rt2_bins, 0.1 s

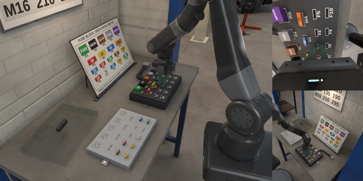R 406 -310 41, 0 0 -100, -98 18 0, 17. Base. Camera 279 631 653, 23 -79 -58, -96 -27 -1

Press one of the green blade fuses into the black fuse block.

0 128 129 129 128 128 128 216 128 128 128
